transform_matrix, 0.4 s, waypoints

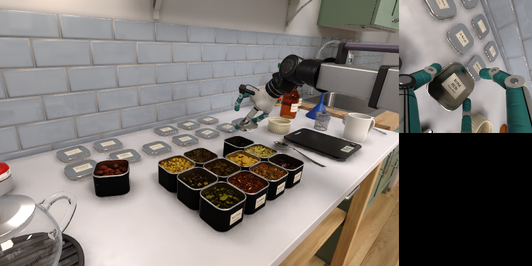R 467 -728 990, 48 -47 -74, -35 -88 34, 79, tips 0 -56 146, 31 18 145, -42 27 147. Camera 575 93 1242, 5 -93 -37, -100 -7 4
matrix: 0.809 -0.345 0.476 0.467 -0.095 -0.875 -0.474 -0.728 0.580 0.338 -0.741 0.990; gripper: 0.079; thumb: 0.000 -0.056 0.146; index: 0.031 0.018 0.145; middle: -0.042 0.027 0.147

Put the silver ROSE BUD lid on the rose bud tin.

matrix: 0.756 -0.263 0.600 0.502 0.056 -0.886 -0.460 -0.688 0.653 0.381 -0.655 1.011; gripper: 0.064; thumb: 0.000 -0.049 0.146; index: 0.032 0.018 0.145; middle: -0.035 0.020 0.145
